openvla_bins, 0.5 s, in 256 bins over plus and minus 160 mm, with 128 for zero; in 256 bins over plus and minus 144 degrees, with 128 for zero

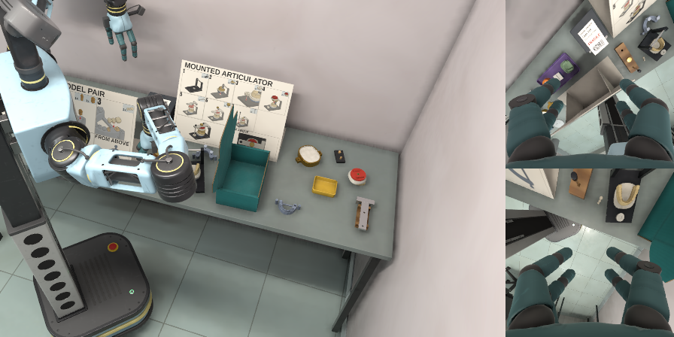R -296 -26 1476, -8 64 77, 99 -4 14, 46, tips 19 -31 131, 19 31 131, -19 31 131, -19 -31 131. L -431 -403 1576, -8 64 77, 57 66 -49, 82, tips 19 49 131, 19 -49 131, -19 -49 131, -19 50 131. Base. Camera 2193, 8 -63 -77

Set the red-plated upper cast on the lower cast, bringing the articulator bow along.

128 128 128 128 128 128 107 128 128 128 128 128 128 128 128 128 128 128 128 128 128 128 128 128 128 188 128 128 128 128 128 128 128 128 128 128 128 128 172 17 124
